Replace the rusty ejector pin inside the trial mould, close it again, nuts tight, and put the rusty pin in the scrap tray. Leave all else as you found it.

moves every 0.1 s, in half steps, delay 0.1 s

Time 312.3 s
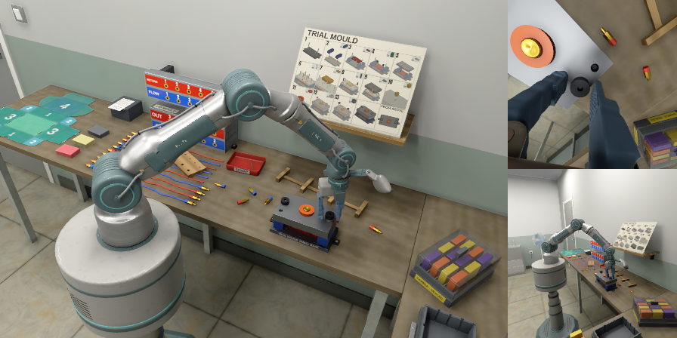C537 R575739500509600501599491510041e497615481

R487496517502380500500
R485498515502380500500
R481498511500382500500
R479498509500382500500
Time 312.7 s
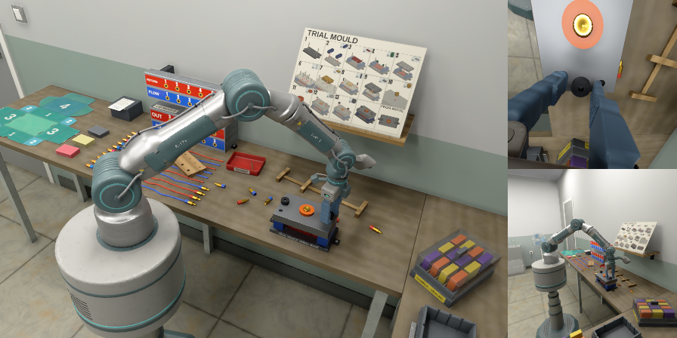C537 R573739504505600507554491584041e497615481

R476496506502382502500
R476496500502382502500
R478498493500382500500
R479498489500380500500
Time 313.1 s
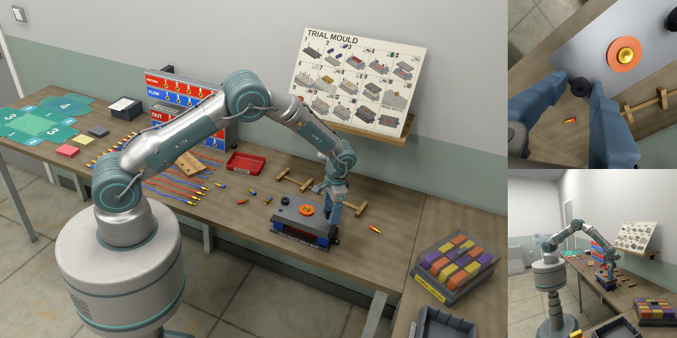C537 R569739505498600509480491598041e497615481

R481496487500380500500
R485496483500382500500
R489496481498382500500
R493498480498382500500
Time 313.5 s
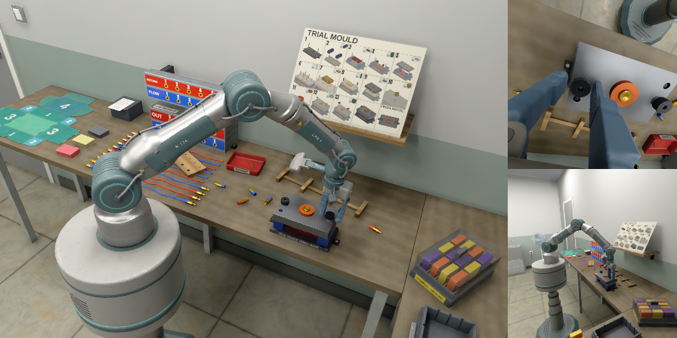C537 R566739502492600504407492536041e497615481

R497498480498382502500
R503498480498382500500
R507496482498382500500
R509496483498382500500
